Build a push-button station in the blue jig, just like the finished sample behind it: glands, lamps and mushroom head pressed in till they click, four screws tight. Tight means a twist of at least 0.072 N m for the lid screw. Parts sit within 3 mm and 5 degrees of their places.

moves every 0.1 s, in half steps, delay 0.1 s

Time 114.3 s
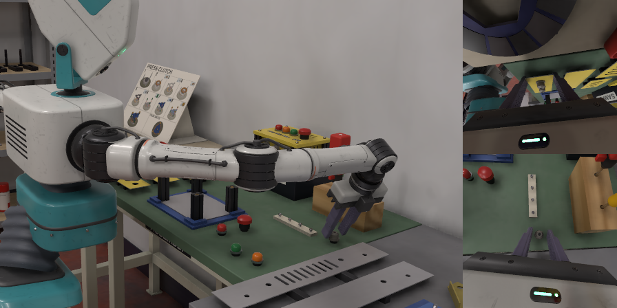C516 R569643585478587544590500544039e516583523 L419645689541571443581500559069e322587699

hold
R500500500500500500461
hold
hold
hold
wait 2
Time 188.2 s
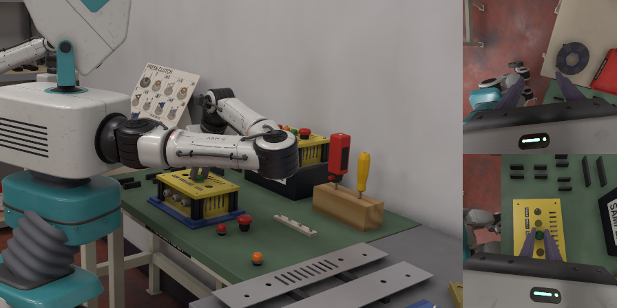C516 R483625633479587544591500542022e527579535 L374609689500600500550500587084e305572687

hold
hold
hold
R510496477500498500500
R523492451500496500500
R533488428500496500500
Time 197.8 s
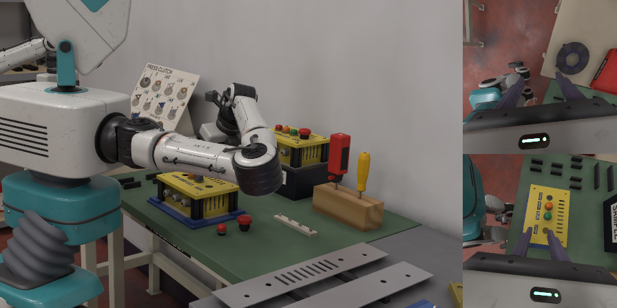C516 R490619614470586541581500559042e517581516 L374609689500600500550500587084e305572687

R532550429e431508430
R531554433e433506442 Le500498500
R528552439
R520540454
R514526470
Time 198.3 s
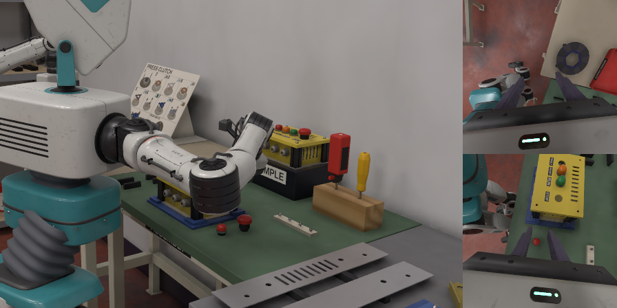C516 R498633595470586541581500559042e497584497 L374609689500600500550500587084e305572687

R508512485
hold
hold
R500500500
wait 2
R500518500499500499500
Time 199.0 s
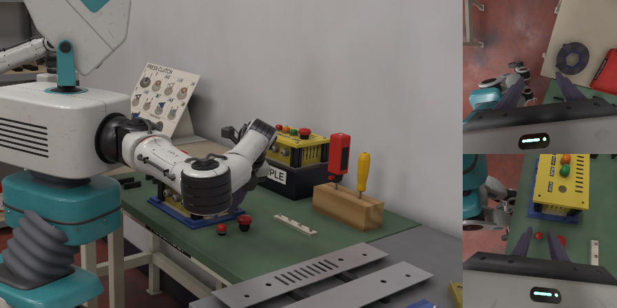C516 R499635592470586541581500559042e493584495 L374609689500600500550500587084e305572687

R499536501
R499536501
R500528500
R500516500
R501506499
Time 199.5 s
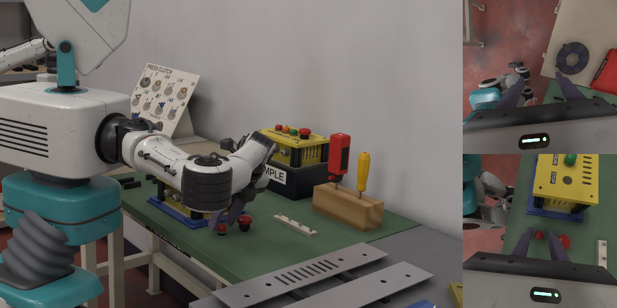C516 R499643592470587540581500559042e493583495 L374609689500600500550500587084e305572687

hold
R500500500500500500460
hold
hold
hold
hold
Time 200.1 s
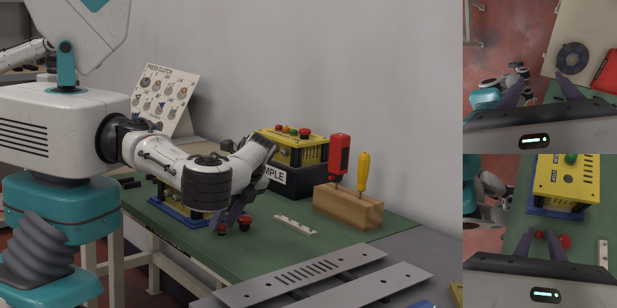C516 R499643592470587540581500559027e493583495 L374609689500600500550500587084e305572687

hold
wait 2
R500472500
R499444504e506508503
R494428524e532510521
R488422546e559504540
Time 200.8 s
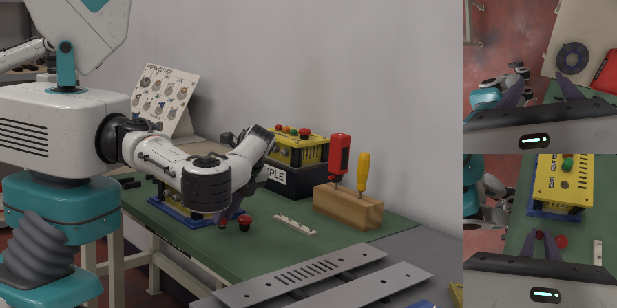C516 R499637593471587540581500559022e494583495 L374609689500600500550500587084e305572687

R480428563
R471440576
R463456583
R457468586
R452478589
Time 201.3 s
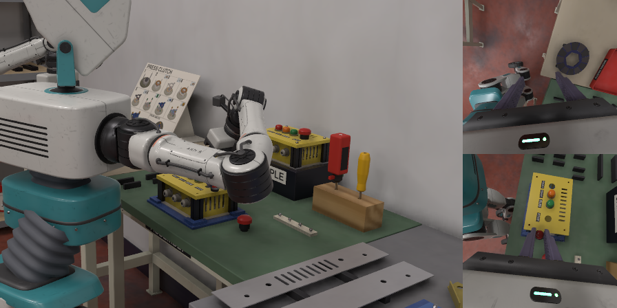C516 R493619610471587539580500559022e513582512 L374609689500600500550500587084e305572687

R451486590
R451490590
R450490587e537484611
R452494586
R456502579
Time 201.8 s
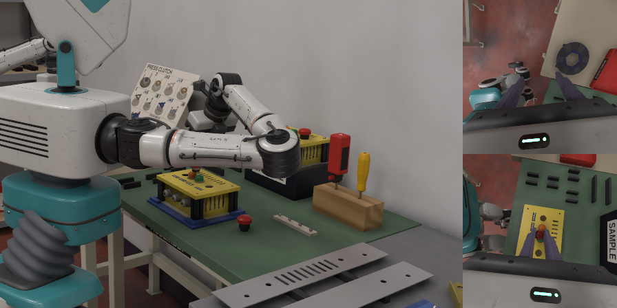C516 R479615635470587539580501560022e529579544 L374609689500600500550500587084e305572687

R471522550
R491534519
R500526503
hold
hold
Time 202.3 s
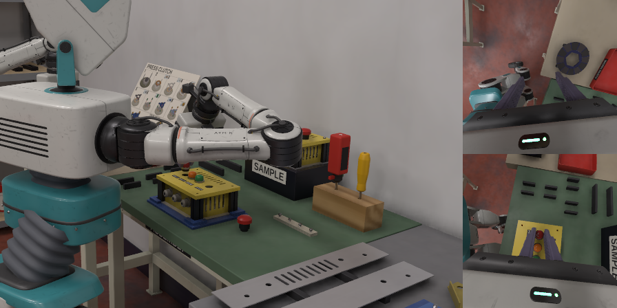C516 R472620647470587540580500559022e531579558 L374609689500600500550500587084e305572687

hold
hold
hold
R500512500
R501524499
R500526500
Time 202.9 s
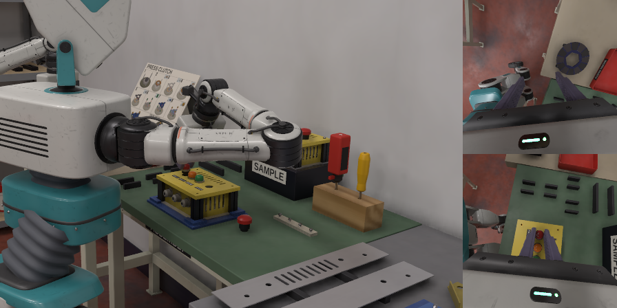C516 R472622647470587540580500559022e531580558 L374609689500600500550500587084e305572687

R500522500
R499518501
R500522500500500500500
R500524500
hold
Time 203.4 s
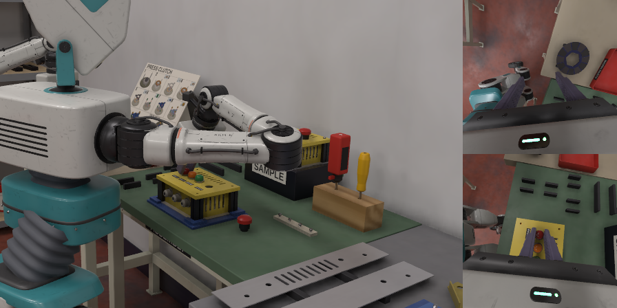C516 R472625647470586542581500559022e531581556 L374609689500600500550500587084e305572687

hold
R500512500
R500504500496500499520
R500502500
hold
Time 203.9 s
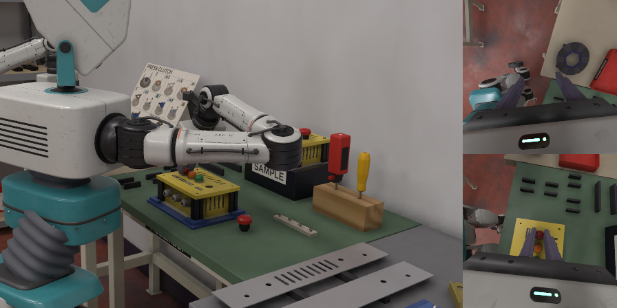C516 R472625647470586540581500559022e531582556 L374609689500600500550500587084e305572687

hold
hold
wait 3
R508478491
R520458478500500500507
R542462454
